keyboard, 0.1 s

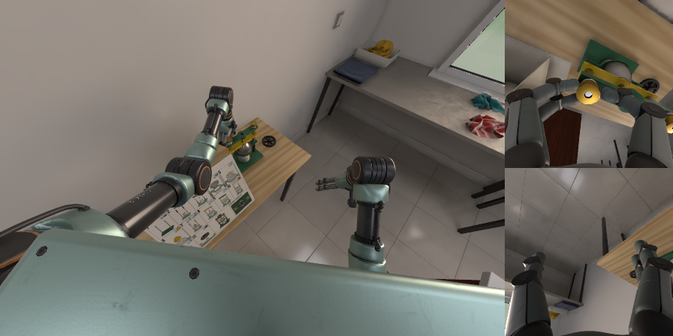R 328 579 276, 14 96 26, -98 11 13, 126, tips 0 -75 146, 12 74 147, -12 74 147. L -110 608 533, 0 100 0, 43 0 91, 26, tips 0 23 130, 12 -20 131, -12 -20 131. Base. Camera 842, 0 85 53, 100 0 0

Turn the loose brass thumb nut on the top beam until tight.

L> e2 x2 index 0 1 0 middle 0 1 0
